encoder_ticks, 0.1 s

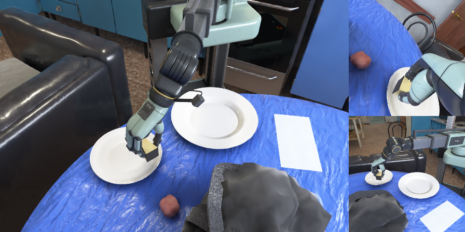R joints 29 95 107 121 -25 -67 44, 648 -403 76, 0 0 -100, 35 -94 0, 21, tips 16 27 125, 21 65 126, 3 63 126, -13 58 122. Torso joints 483. Camera 1120 -474 677, -67 20 -71, 29 96 0
2381,3128,107,121,1768,1285,2550,21,16,27,125,21,65,126,3,63,126,-13,58,122,483

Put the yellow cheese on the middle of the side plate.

2445,3103,101,115,1818,1357,2443,7,16,45,119,20,52,122,4,57,124,-12,57,122,483
